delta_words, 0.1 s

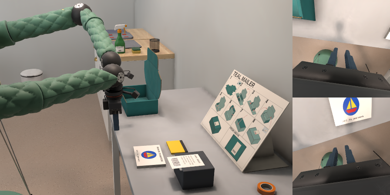R -121 584 1215, 3 100 1, 13 1 -99, 24. L -147 584 1422, 3 100 1, 13 0 -99, 24. Base. Camera 700, 0 36 93, 100 0 0

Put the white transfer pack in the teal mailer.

R left 10 down 5 near 49 tipnear 1 tipleft 1 L left 10 down 4 near 55 tipnear 1 tipleft 2 B500500500
